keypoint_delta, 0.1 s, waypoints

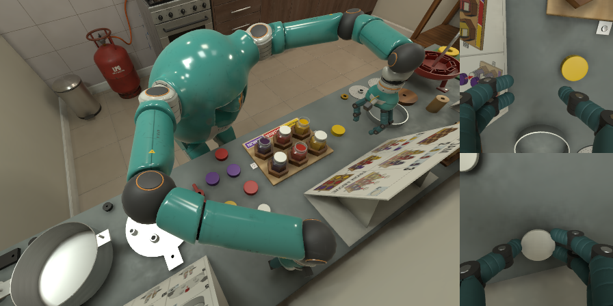R 123 632 83, -1 100 0, 97 1 25, 32, tips 0 -25 145, 12 24 147, -12 25 147. L 438 556 497, 2 100 -3, -53 4 85, 52, tips 0 35 145, 12 -34 146, -12 -34 147. Base. Camera 1464, -5 82 58, 100 6 0

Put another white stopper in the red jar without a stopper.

R508469531513500504486500497t500516494i500486496m500485496 L499501500498499504503499497t500500500i500500500m500500500 B499500500
